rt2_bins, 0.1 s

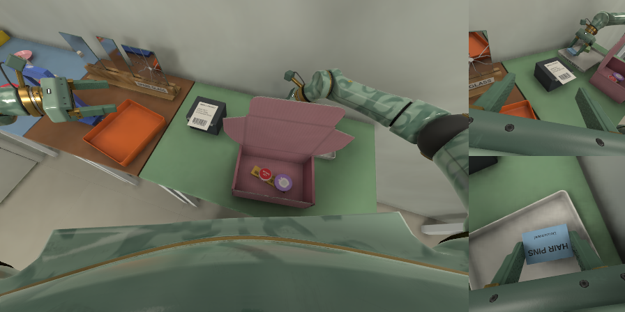R 576 -190 41, 24 47 -85, 88 -48 -1, 64. L 502 329 225, 42 -84 -35, -89 -45 0, 90. Base. Camera 134 -3 575, 43 -2 -90, -5 -100 0

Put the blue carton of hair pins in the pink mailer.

0 122 121 133 128 128 128 111 128 128 128 128 128 128 46 128 128 128
